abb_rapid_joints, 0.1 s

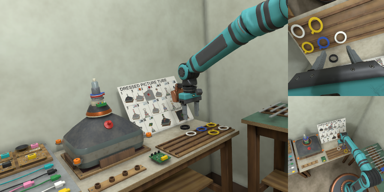R joints -2 2 115 1 63 -3, 639 21 95, 0 1 -100, -8 100 1, 65. Camera -206 680 433, 88 -43 -20, -45 -89 -10
MoveAbsJ [-1.9,1.9,114.8,0.6,63.1,-3.2], vmax, fine, tool0;
g_MoveTo 64.8;

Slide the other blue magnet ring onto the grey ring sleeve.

MoveAbsJ [2.3,2.6,118.0,-0.2,59.4,-9.9], vmax, fine, tool0;
